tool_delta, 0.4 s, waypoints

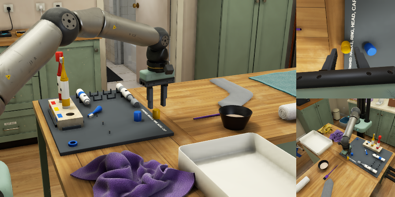R 29 458 1219, 0 100 0, -88 0 -48, 40. Base. Camera 524, 0 34 94, 100 0 0

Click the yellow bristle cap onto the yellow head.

R500500527 B500500500
